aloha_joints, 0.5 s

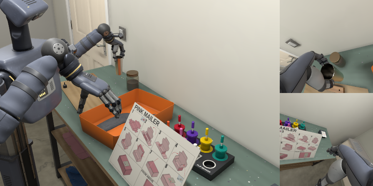R joints 89 54 -50 122 -99 100 -132, 459 -198 1322, 0 0 -100, 97 26 0, 96, tips 15 -12 123, 21 106 124, 4 106 125, -13 107 122, -28 104 102. L joints -48 41 87 114 43 -97 37, 146 707 1150, 0 0 -100, -22 -98 0, 46, tips 16 -15 125, 24 -76 125, 6 -76 125, -10 -43 56, -22 -42 51. Torso joints 832. Base. Camera 845 -928 1783, -29 85 -44, 95 32 -2
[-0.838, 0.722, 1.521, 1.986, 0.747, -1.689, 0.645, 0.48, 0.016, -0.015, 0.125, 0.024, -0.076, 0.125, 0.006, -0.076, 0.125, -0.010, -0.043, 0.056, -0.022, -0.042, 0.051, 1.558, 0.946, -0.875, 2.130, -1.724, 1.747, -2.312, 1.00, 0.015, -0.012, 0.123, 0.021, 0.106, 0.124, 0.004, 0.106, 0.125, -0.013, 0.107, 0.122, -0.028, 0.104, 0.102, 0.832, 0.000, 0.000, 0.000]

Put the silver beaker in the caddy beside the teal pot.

[-0.837, 0.727, 1.517, 1.982, 0.745, -1.689, 0.647, 0.33, 0.017, -0.030, 0.123, 0.023, -0.068, 0.124, 0.006, -0.069, 0.123, -0.010, -0.042, 0.056, -0.021, -0.041, 0.051, 1.560, 0.945, -0.875, 2.132, -1.724, 1.749, -2.309, 1.00, 0.015, -0.012, 0.123, 0.021, 0.106, 0.124, 0.004, 0.106, 0.125, -0.013, 0.107, 0.122, -0.028, 0.104, 0.102, 0.832, 0.000, 0.000, -0.164]
